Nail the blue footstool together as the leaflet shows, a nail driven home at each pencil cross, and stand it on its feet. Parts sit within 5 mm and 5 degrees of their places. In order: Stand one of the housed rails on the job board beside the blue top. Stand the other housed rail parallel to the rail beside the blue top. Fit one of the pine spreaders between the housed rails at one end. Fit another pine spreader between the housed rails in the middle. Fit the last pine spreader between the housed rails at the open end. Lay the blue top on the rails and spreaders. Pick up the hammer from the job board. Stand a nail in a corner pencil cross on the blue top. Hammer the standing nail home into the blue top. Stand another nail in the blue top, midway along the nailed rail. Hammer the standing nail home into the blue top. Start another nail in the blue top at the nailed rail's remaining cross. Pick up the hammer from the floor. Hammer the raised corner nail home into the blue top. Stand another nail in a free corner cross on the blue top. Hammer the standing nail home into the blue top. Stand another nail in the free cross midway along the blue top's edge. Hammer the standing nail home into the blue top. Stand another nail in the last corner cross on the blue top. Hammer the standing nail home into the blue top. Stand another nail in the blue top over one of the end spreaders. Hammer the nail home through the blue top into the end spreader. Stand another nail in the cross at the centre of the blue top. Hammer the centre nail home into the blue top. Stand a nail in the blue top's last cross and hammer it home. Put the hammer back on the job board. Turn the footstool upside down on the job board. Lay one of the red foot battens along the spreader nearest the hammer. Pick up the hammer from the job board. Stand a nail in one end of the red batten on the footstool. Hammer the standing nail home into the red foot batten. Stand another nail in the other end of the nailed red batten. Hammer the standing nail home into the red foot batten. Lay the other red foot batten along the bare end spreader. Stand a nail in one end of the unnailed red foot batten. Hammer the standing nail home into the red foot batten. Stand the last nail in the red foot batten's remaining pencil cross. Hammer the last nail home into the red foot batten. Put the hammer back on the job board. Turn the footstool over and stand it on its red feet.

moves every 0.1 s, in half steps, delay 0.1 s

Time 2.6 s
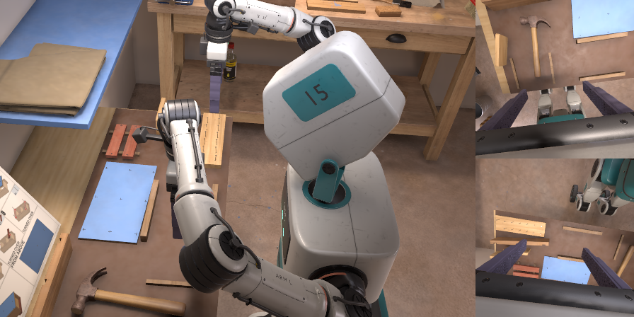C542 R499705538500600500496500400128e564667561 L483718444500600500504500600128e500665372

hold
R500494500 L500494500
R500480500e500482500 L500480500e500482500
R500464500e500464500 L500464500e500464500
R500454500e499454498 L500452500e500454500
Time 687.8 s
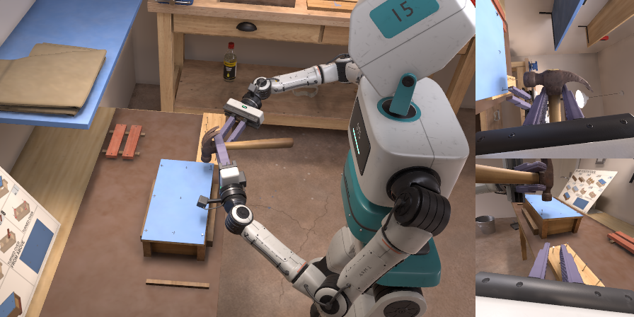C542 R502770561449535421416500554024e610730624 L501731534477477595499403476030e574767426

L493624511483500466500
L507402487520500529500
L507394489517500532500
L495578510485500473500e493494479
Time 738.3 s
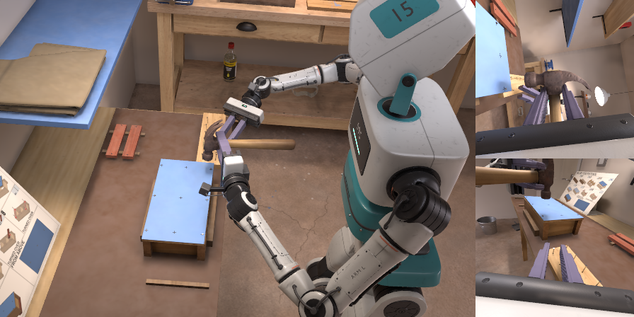C542 R503769561450534420415500553024e609730624 L502737533477500597500400500030e563756411

L502494499500500506500
L500472500493498544500
L500446500485496586500
L500442500482494609500
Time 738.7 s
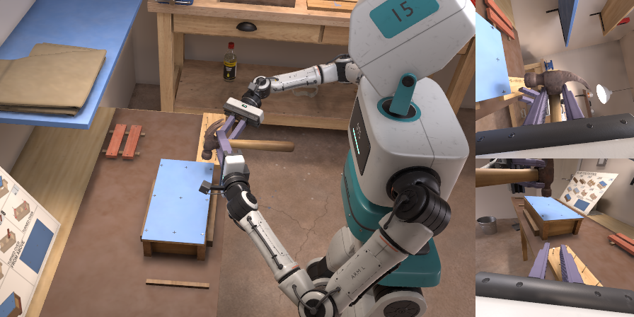C542 R503769561450534420415500553024e609730624 L502733533476498597523403504030e562755411

L500454500483494610500
L500462500483494610500
L502468499483494606500
L502480499488496569500
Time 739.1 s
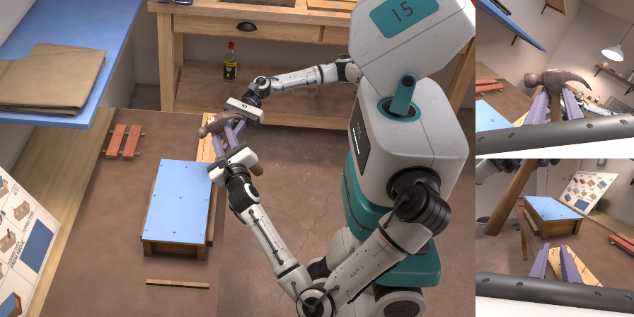C542 R503769561450534420415500553024e609730624 L502724534476491597587453517030e562756413

L500494500496498527511
hold
hold
hold
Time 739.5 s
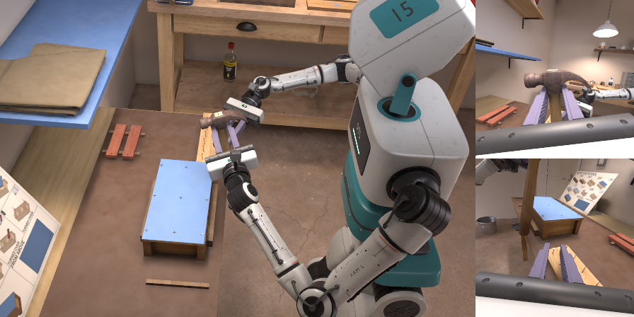C542 R503769561450534420415500553024e609730624 L502723533477490597594473520030e562757414

hold
hold
L500498500500500500460
L500498500500500500460
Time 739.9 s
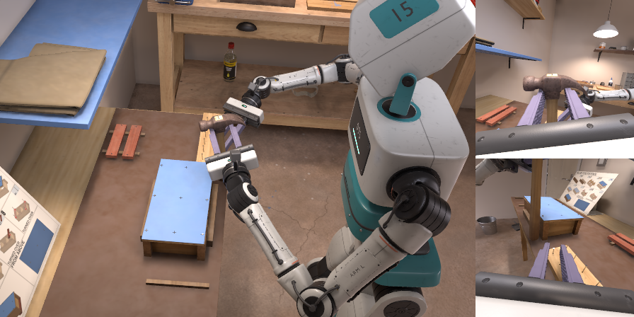C542 R503769561450534420415500553024e609730624 L502723533477490597594473520042e562757414

L502498499500500500460
hold
L500498500500500500490
L501496502500500500490
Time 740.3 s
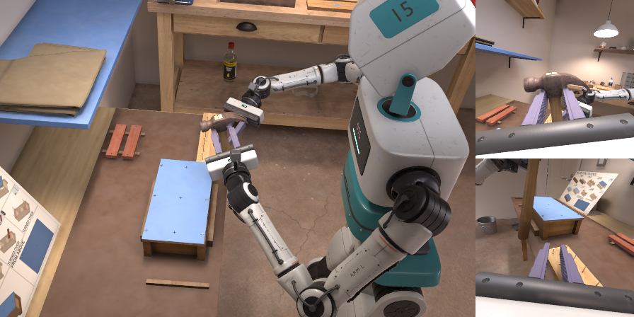C542 R503769561450534420415500553024e609730624 L502723533477490597594473520033e562756414

L501498502501500496490
L500508500508502458500e497494490
L499522498515504415500e497492484
L502530499519506393500e498494486
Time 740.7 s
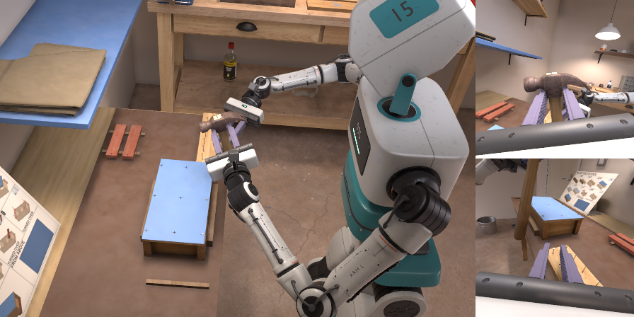C542 R503769561450534420415500553024e609730624 L502724534476492597586451518032e561755412

L502534499521506388500e499496490
L500544500521506388500
L500554500519506393500
L503540501512504431500
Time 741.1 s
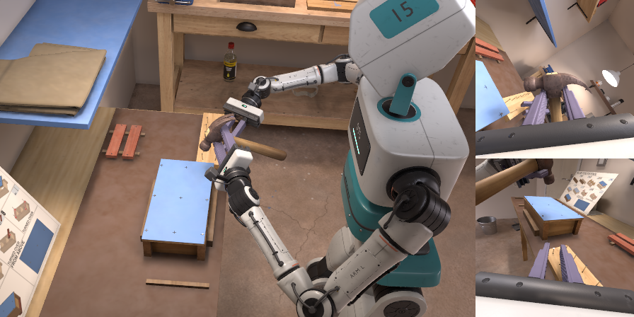C542 R503769561450534420415500553024e609730624 L502734533476498597520402503032e562756411

L503512501505502475500
hold
hold
hold
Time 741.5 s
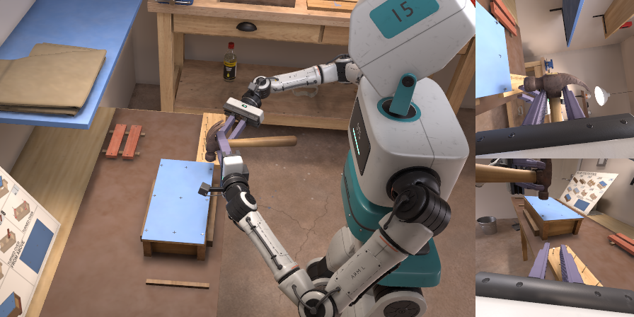C542 R503769561450534420415500553024e609730624 L502737534477500597500400500032e563756411

hold
hold
L502496499
hold
L500496500
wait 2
L501464497521500514500e539540542
L501432491543502528500e575574596
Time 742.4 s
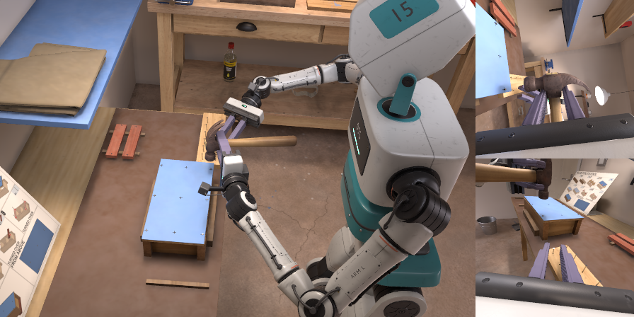C542 R502769561450534420415500553024e609730624 L502734533478493597504400494032e566759414

L501442489539500523500e564558591
L500474494e529522545
L492584509490500476500e513506494
L485728526462500434500
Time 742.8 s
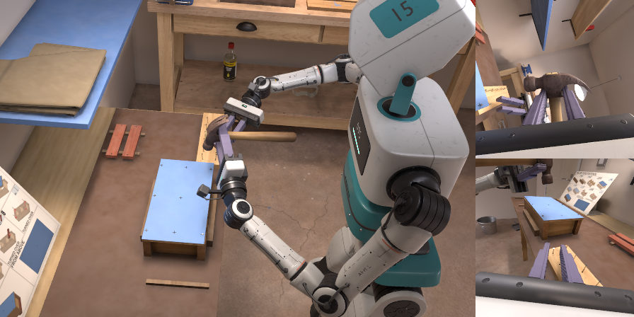C542 R503769561450534420415500553024e609730624 L501734533478480596507402481032e574766424

L492646513477500459500
L508388487519500534490
L512336479528500554490
L508374487519500534490
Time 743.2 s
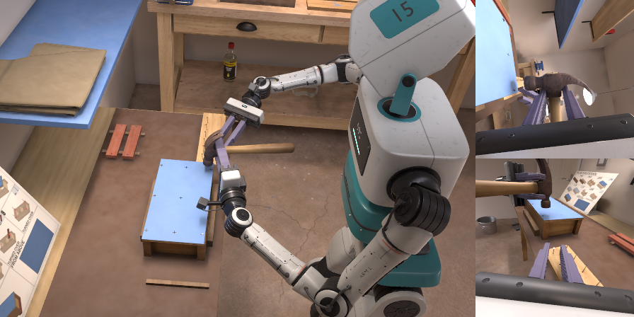C542 R502770561450534420415500553024e609731624 L501731532479477595511403479032e574767426

L500560506490500482490
L483724526464500434500e500494468
L492642513478500459500e502496479
L508388485517500534490e499502511
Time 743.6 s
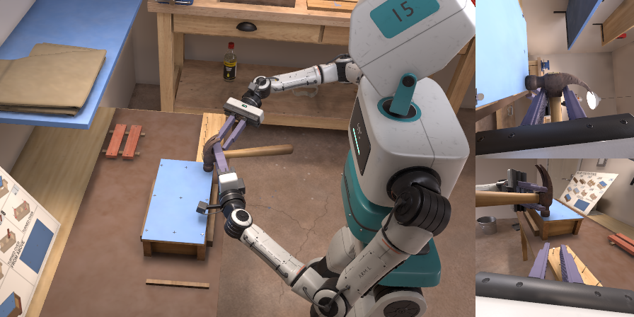C542 R503768561450534420415499553024e609730624 L500749535476492597490401489033e574766423

L514334477528500554490e502508525
L508370485521500533490e491498518
L500556506490500482490e503498489
L483722524462500434500e501496470
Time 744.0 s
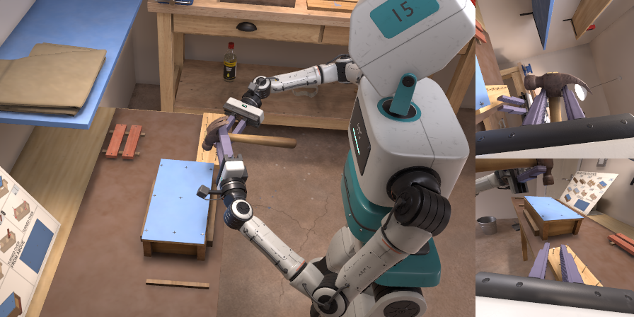C542 R503769561450534420415500553024e609730624 L502734533478481596506402482032e574766424

L490640514479500460500e503498484
L508386487520500536490
L513334475528500556490
L510370484522498535490
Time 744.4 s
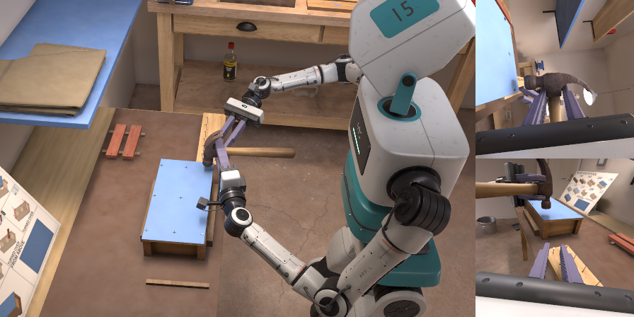C542 R502769561450534420415500553024e609730624 L501731532479477595511403479032e574767426

L500556506490500482490
L483722526462500434500
L489638512479500460500e500498479
L508386485519500534490
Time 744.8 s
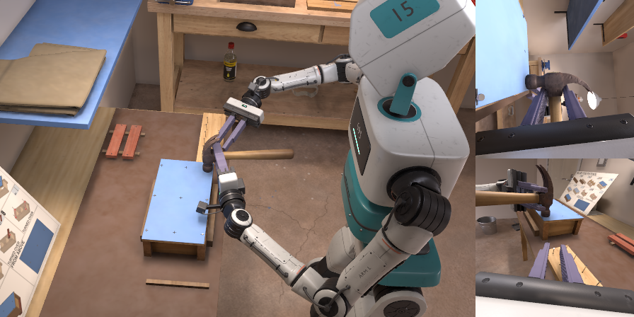C542 R503769561450534420415499553024e609730624 L500749535476492597490401490031e573766423

L513332475528500554490
L510370484522498535490
L500556506491500484490
L483722526462500434500
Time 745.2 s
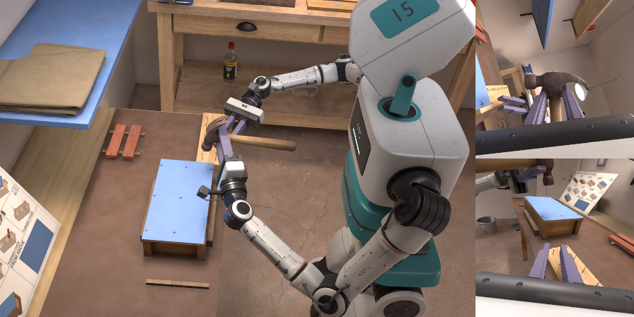C542 R503769561450534420415500553024e609730624 L502735533478481596507402482031e574767424

L490638514479500460500e500496481
L508386485519500534490
L514352483515500546490
L510422497485500511490
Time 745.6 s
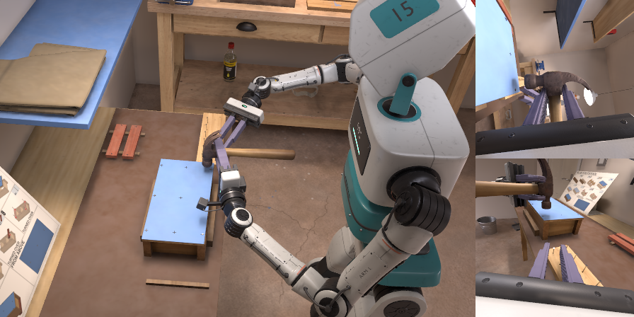C542 R502769561450534420415500553024e609730624 L501733533478482596508402483030e573766423

L508526504464500484490
L497524499479498488500
hold
L503494501
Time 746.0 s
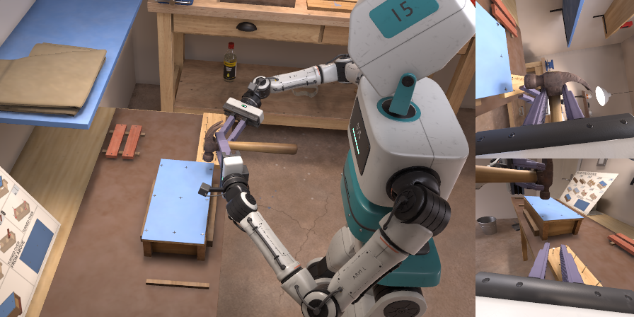C542 R503769561450534420415500553024e609730624 L502738533477500597500400500030e565759414

hold
hold
hold
L505466496523502512500e532530536
L508436493545504523500e563558581
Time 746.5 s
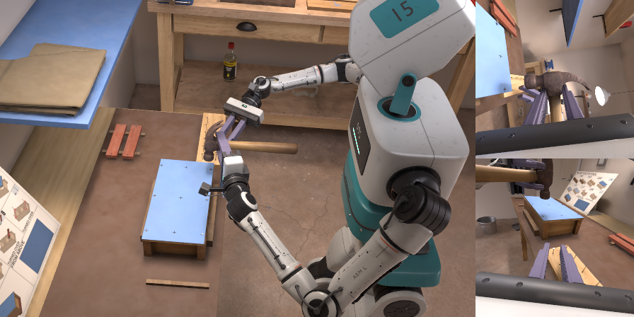C542 R503769561450534420415500553024e609730624 L502735533478493597504400494030e568762417

L505442490543502522500e557546581
L502470493
L494568508491500480500
L485716526463500436500
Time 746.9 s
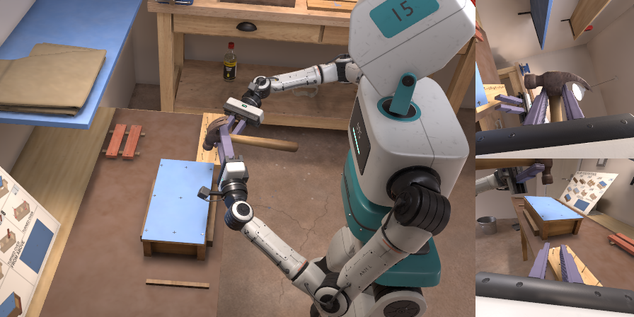C542 R503769561450534420415500553024e609730624 L502733533479478595507402479030e575767426

L491662518475500453500
L507408489517500528500
L509338476527500552500
L510362484522500537500
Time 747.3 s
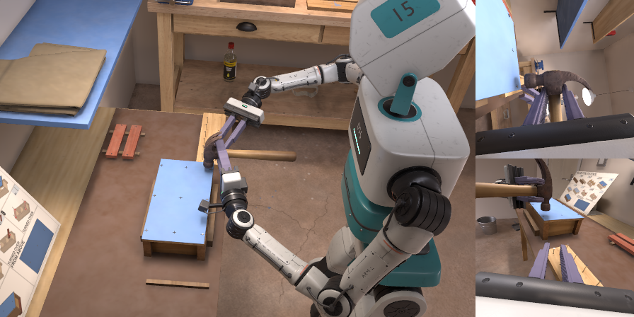C542 R502770561450534420415500553024e609730624 L502732533479477595508403478030e576768427

L501536504494500489500e500498487
L484710524465500438500
L488658516475500453500
L507404489517500528500
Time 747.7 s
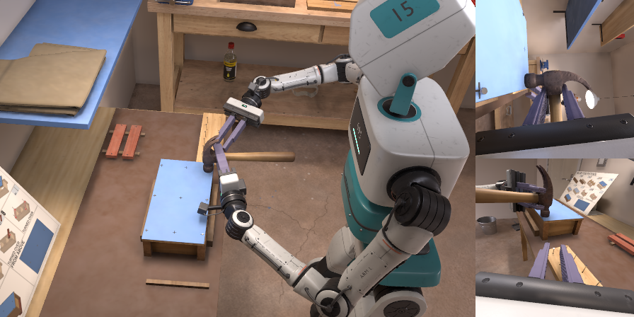C542 R503769561450534420415499553024e609730624 L502749535476489597489402486031e576767425

L512338477525498553500
L508362485522498537500
L501536504494500489500
L484708524468500439500e500498468
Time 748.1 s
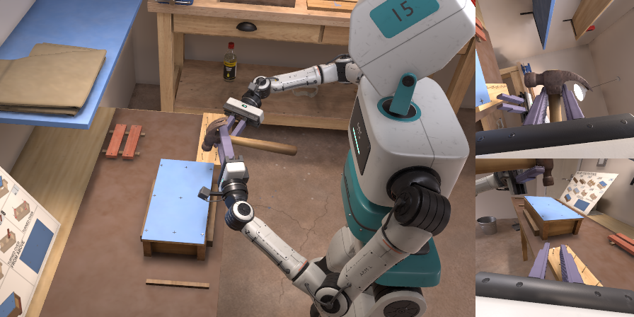C542 R503769561450534420415500553024e609730624 L503734533479478595507402479030e576768426

L488658516475500453500e500498475
L507404487515500527500e499500511
L507354481508498544500e475486489
L503406495487500519500e444462455
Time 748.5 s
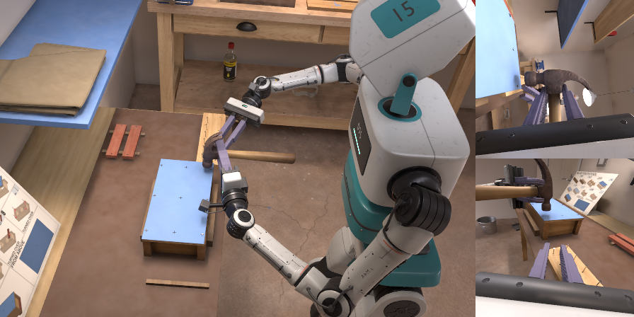C542 R502769561450534420415500553024e609730624 L502734533478481596506402482030e574767424

L501516504463500489500
L496528501477498486500
L498504501494500495500
L503496501
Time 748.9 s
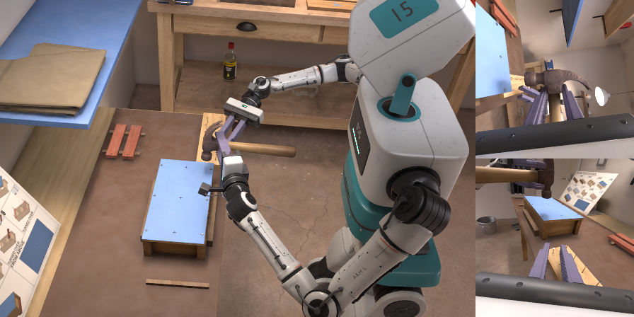C542 R503769561450534420415500553024e609730624 L502737534477500597499400500030e566760415

hold
L504492499499498511500
L523476499492496553500
L539462498485494593500
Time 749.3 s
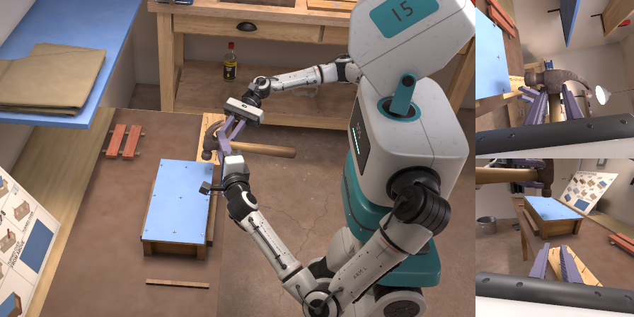C542 R502769561450534420415500553024e609730624 L504735533476499597517401503030e567760414

L537462499485494610500
L527470498483494612500
L523474499483494612500
L521480500484494602500
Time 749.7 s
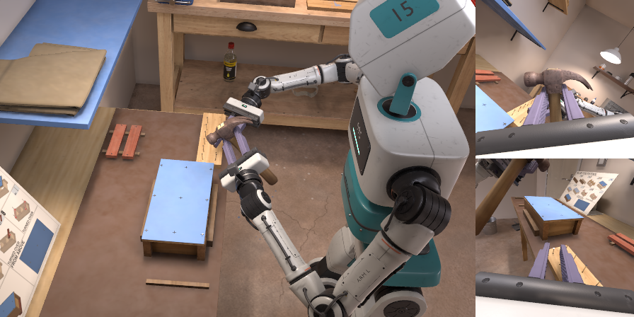C542 R503769561450534420415500553024e609730624 L511728533476490597584448516030e570761412

L512486498492496559500
L502494499498498520511
hold
hold
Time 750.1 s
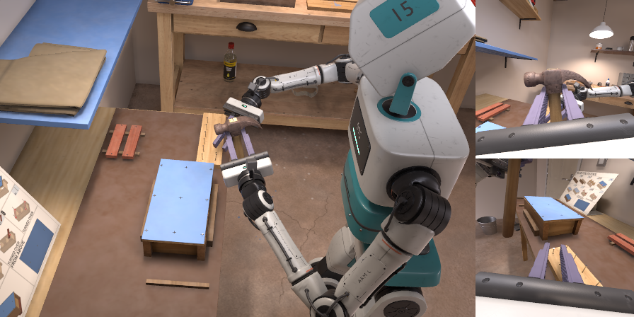C542 R503769561450534420415500553024e609730624 L512727533477488597594473519030e571762412

hold
hold
hold
L502498499500500500460
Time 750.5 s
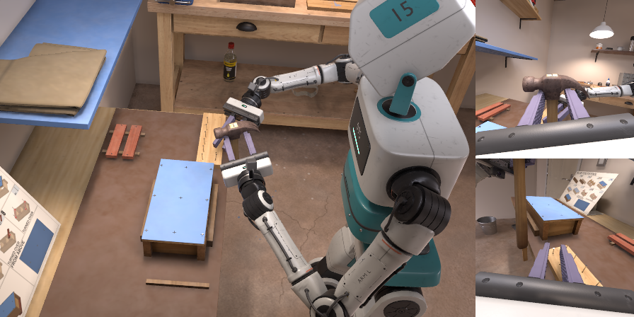C542 R503769561450534420415500553024e609730624 L512727533477488597594473519041e571762412

hold
hold
hold
L500496500
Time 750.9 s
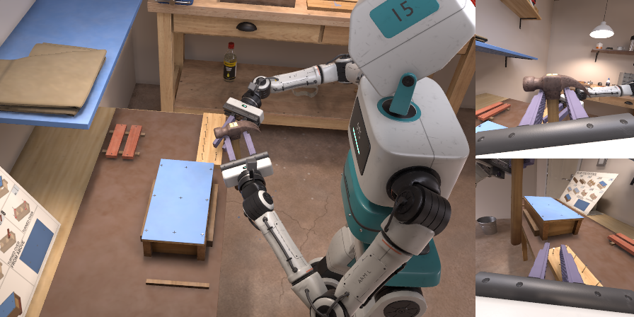C542 R503769561450534420415500553024e609730624 L512727533478488597594473518032e570762412

hold
L498500501503500489500
L492506501508504447500
L484514501515506407500
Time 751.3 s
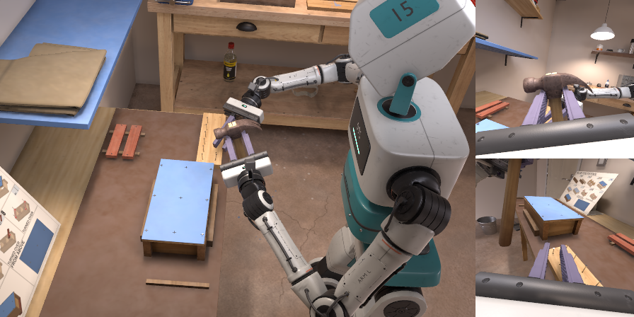C542 R503769561450534420415500553024e609730624 L511728533476489597588456517032e570761412

L477520501516506392500
L475524502517508388500
L467530502517508388500
L461534502516506398500e481492512
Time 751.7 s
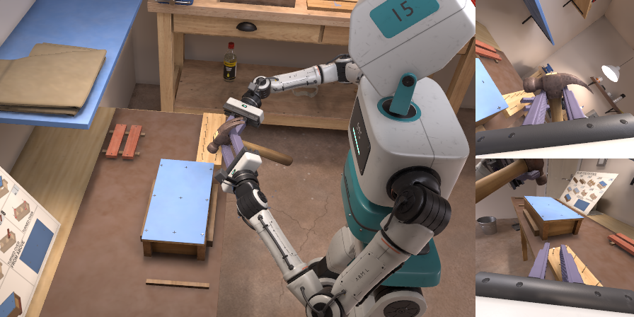C542 R503769561450534420415500553024e609730624 L505734533476498597526404504032e567760414

L475520502510502440500
L494504500
hold
hold
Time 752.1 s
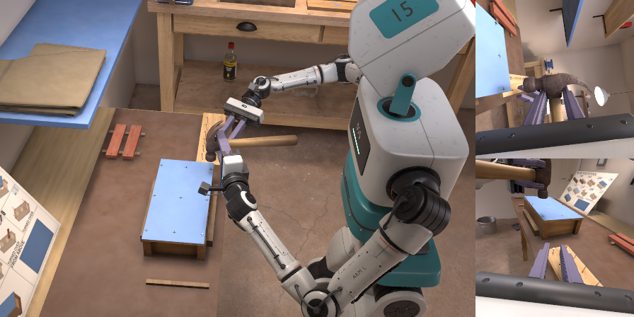C542 R503769561450534420415500553024e609730624 L502737534477500597500400500032e565759414

L500466500520502517500e529528539
L501434496540502533500e556552585
L501446496534500527500
L499486498513498508500
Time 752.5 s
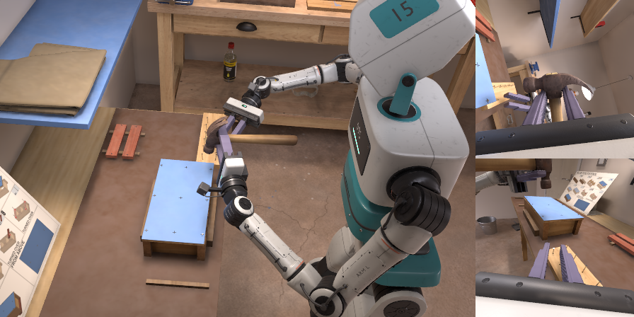C542 R503769561450534420415500553024e609730624 L502728533480478595516403481032e573766426

L492612513483500468500
L486740528461500429500
L494600508485500471500
L509368482520500542500
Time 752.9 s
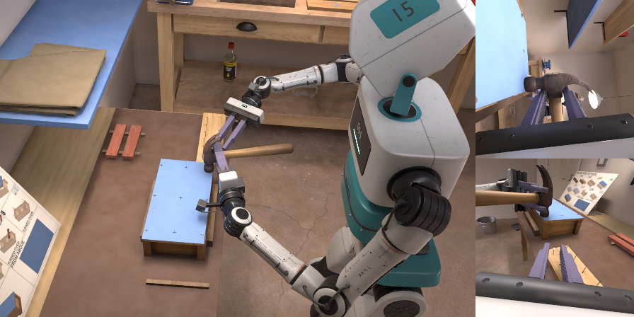C542 R503768561450534420415499553024e609730624 L501749536477493597493401491030e575767425

L507330477527500552500e489498512
L509404489512500525500e485492500
L497600511480500471500
L483736526461500430500
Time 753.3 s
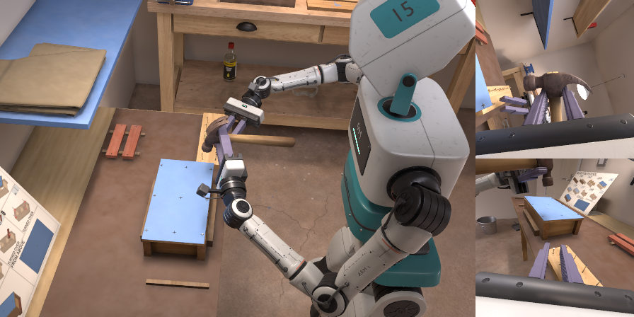C542 R503769561450534420415500553024e609730624 L501737534478485596506401486031e573766425

L492598509485500473500
L512368484520498542500
L513330481526500550500
L509402489
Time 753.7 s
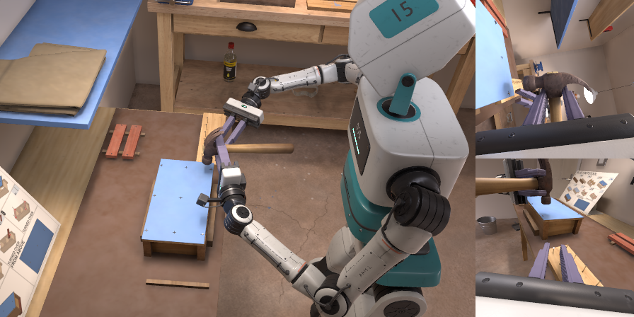C542 R502769561450534420415500553024e609730624 L502730533479478595514403480031e574767427

L495598510483500472500e499496477
L483738526461500430500e496494468
L494600508485500473500
L511370482517500541500
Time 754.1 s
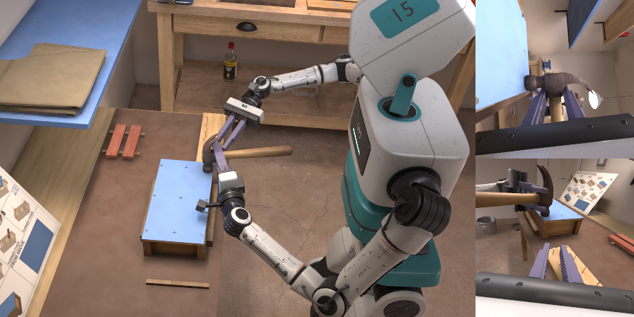C542 R503768561450534420415499553024e609730624 L501749535476493597494401491031e574766424

L510358484508500537500
L509454495476500497500
L506536498468498479500
L499518496488498487500
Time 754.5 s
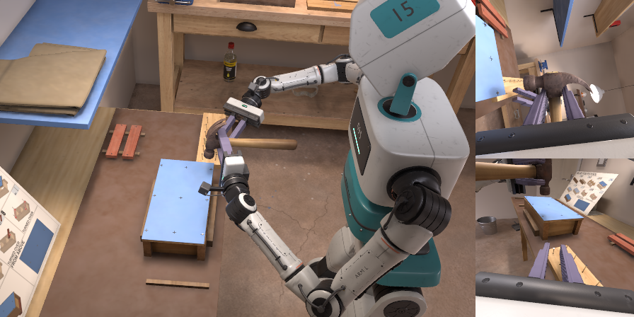C542 R503769561450534420415500553024e609730624 L502737533477499597501400499031e567761416

hold
hold
hold
hold
R498516492500500500491
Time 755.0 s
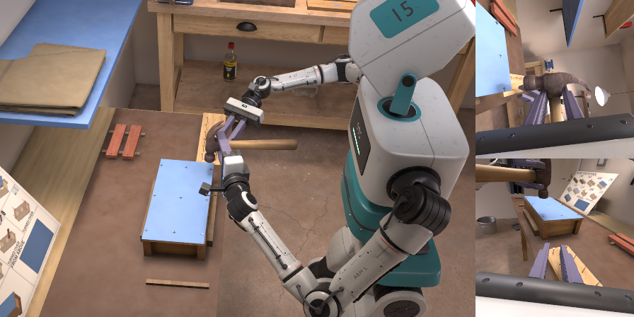C542 R503769561450534420415500553024e609730624 L502737533477500597500400500031e567760416

R493528485502502499490
R490526482
R490516482
R494510489
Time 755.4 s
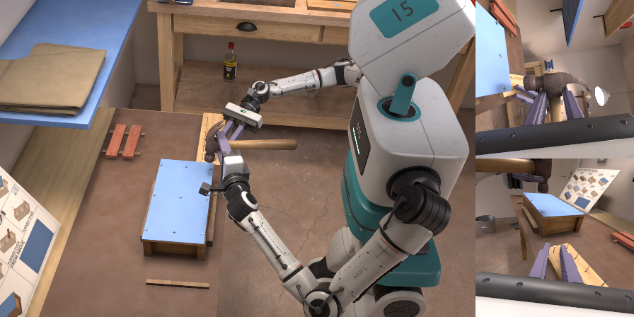C542 R501774558449535421416500554014e607734622 L502737533477500597500400500031e567760416

hold
R500500500 L500498500
R500498500500500500486
hold
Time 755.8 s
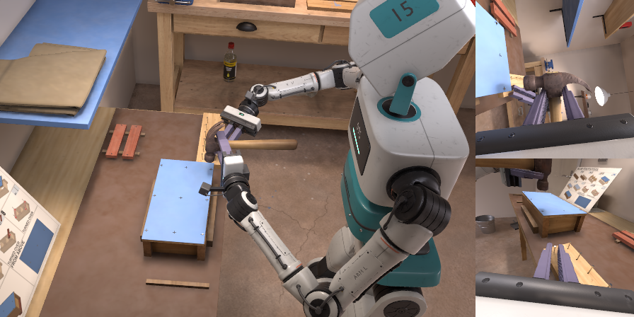C542 R500775557449535421416500554005e607735622 L502737533477500597500400500031e567761416

hold
R500500500
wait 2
R497496497498500501500 L493496479500502500500
R496490495 L484492455500504500500
